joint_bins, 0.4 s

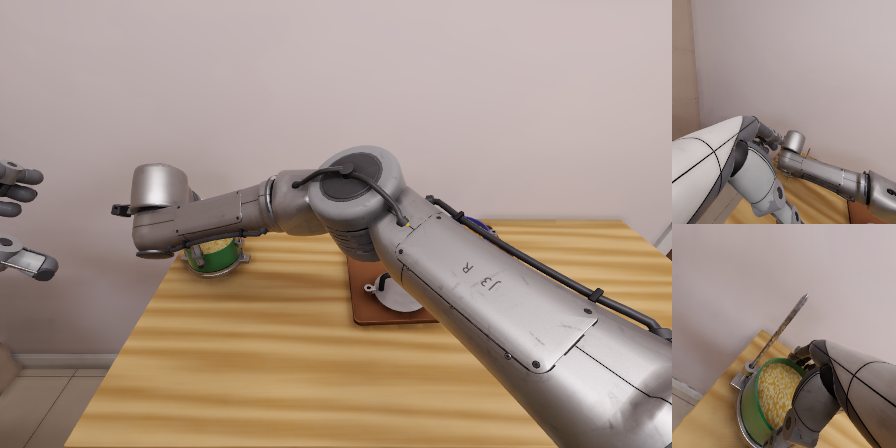R joints 101 -4 -96 57 67 -70 97, 700 253 53, 1 0 -100, 99 -11 1, 104, tips 10 -5 133, 26 117 131, 7 118 132, -11 114 131. L joints -16 108 76 142 -84 79 -56, 357 227 372, 49 -56 -67, -78 -63 -5, 104, tips 9 10 133, 25 -112 135, 7 -113 135, -11 -113 131. Torso joints 581. Camera 141 -2 514, 80 -5 -60, -6 -100 0

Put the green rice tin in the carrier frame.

128 127 128 127 128 128 128 255 133 93 129 130 146 125 128 141 126 126 135 126 128 128 128 128 128 128 128 255 128 128 128 128 128 128 128 128 128 128 128 128 128
